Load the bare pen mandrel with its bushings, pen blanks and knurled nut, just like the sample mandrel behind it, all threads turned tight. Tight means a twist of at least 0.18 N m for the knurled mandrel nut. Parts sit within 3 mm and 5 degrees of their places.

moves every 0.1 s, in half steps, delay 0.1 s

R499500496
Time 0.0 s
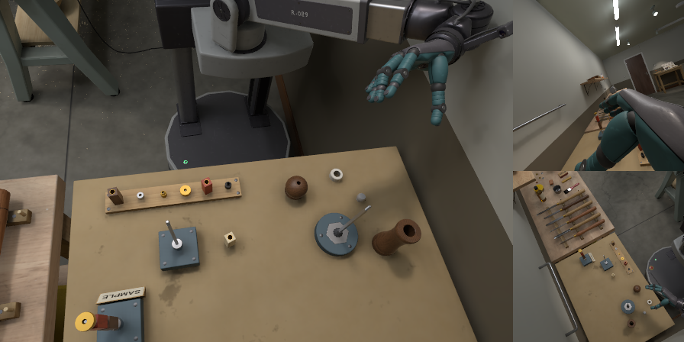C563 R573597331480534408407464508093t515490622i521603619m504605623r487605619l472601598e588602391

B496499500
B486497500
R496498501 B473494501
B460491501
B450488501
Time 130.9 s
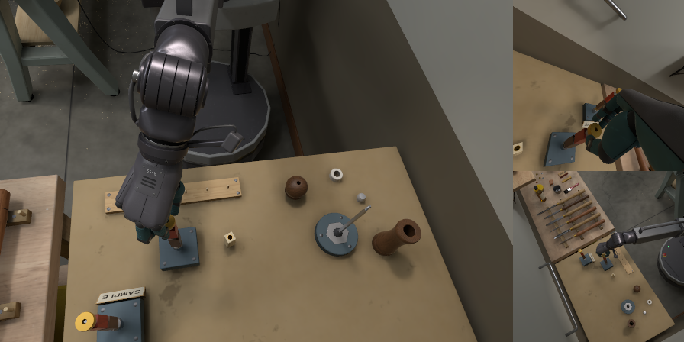C563 R477631291501600500464500407026t517526621i522569624m505565621r492528566l483531557e482587343

R500500500500510500500t498497500i501503499l500501507
R499500498500510500500t498500501m500502501r499502506l500501504
R499500498500508500500r499502505l500501503
Rr499502504l500501502
Rr500501504l500501506
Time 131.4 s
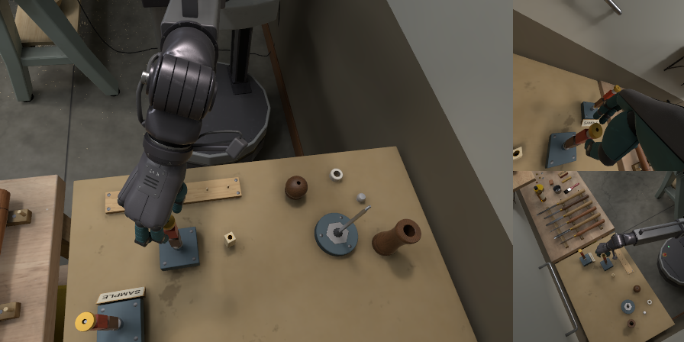C563 R477631291501600500457500410037t515522622i523573623m506574623r491531575l482531565e485588342

hold
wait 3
R498500501
hold
hold
R499494498
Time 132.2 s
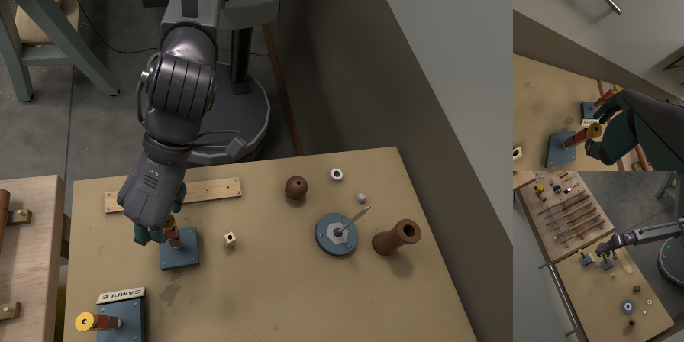C563 R477631291501600500457500410036t515522622i523573623m506573623r491532578l482532570e484588342

R499488498
R500476500
R498466501
R497454505498500494500
R497450511494500487500
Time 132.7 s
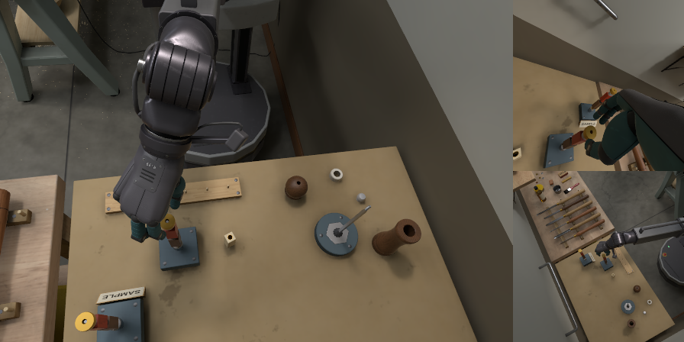C563 R476625291502600500457500410036t515522622i523573623m506573623r491532578l482532570e484584342

R498454528490500480500
R497460547488500474500
R496470564487500470500
R494480573487500469500
R496486572487500469500
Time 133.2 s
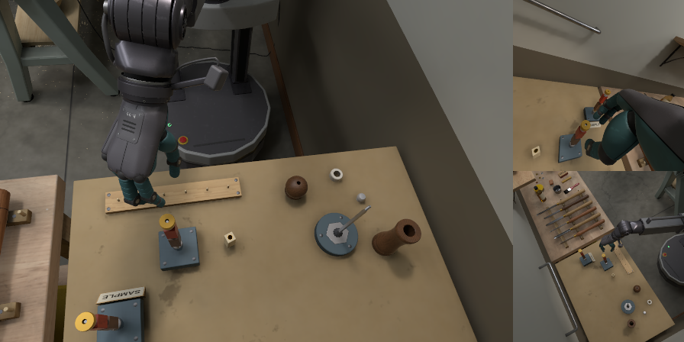C563 R476614302522597490457500410036t515522622i523573623m506573623r491532578l482532570e476576355

R495488566487500470500
R497490553489500476500
R498492542492500481500
R498494530494500487500
R497498520498500492500
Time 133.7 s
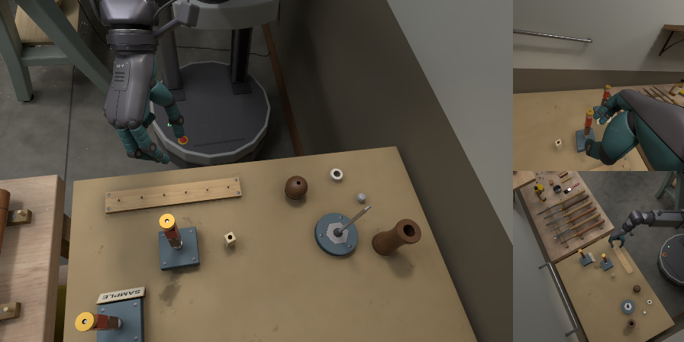C563 R476611317543588480457500410036t515522622i523573623m506573623r491532578l482532570e468579375

R500500508499500496500
hold
hold
R499500498
hold
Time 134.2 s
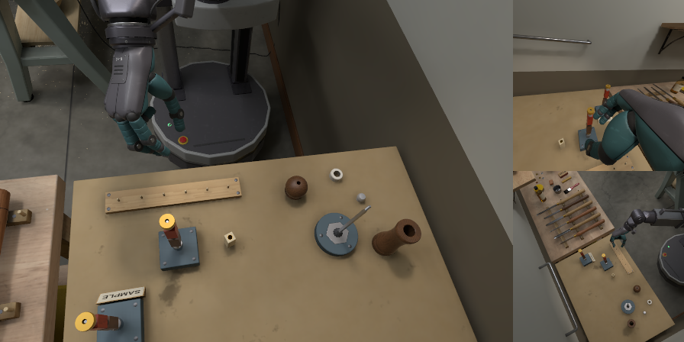C563 R476611319545587478456500410036t515522622i523573623m506573623r491532578l482532570e466580379

hold
hold
hold
hold
hold
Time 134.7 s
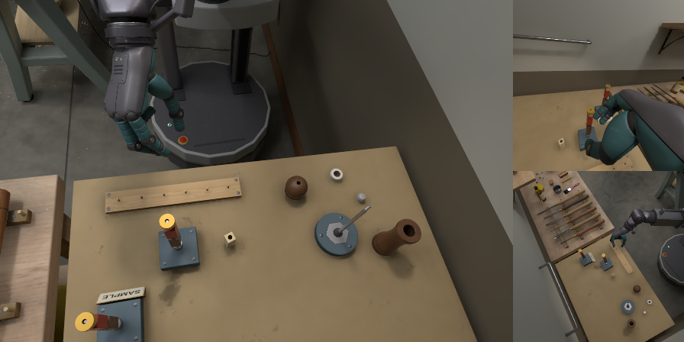C563 R476611319545587478457500410036t515522622i523573623m506573623r491532578l482532570e466580379

done
